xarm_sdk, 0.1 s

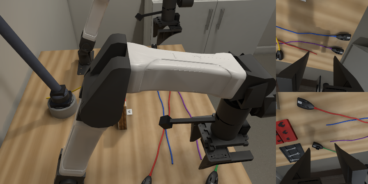R 398 -294 898, 3 1 -100, 2 100 1, 75. L 397 294 891, -1 -2 -100, -4 100 -2, 75. Camera 214 -547 1368, 9 72 -69, 99 -11 1
right.set_servo_cartesian([398.1, -294.1, 898.3, 179.4, 1.8, 179.0])
right.set_gripper_position(850)
left.set_servo_cartesian([397.0, 294.0, 890.7, -178.6, -0.4, -177.9])
left.set_gripper_position(850)

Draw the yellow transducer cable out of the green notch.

right.set_servo_cartesian([395.8, -293.7, 896.3, 179.4, 1.7, 178.8])
left.set_servo_cartesian([397.7, 293.7, 890.2, -178.6, -0.4, -177.9])
